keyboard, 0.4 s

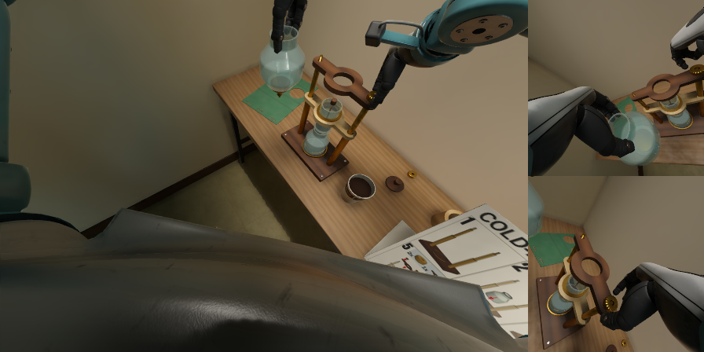R 244 267 329, 0 100 0, 39 0 92, 25, tips 15 19 124, 15 75 125, 7 43 74. L 43 188 396, 0 100 0, -48 0 -88, 49, tips 16 -12 125, 21 -76 126, 4 -77 125. Base. Camera 1350, 0 90 44, 100 0 0

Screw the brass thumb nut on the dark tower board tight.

R> x10 thumb 0 3 0 index 0 -4 0 L> x15 thumb -1 0 -1
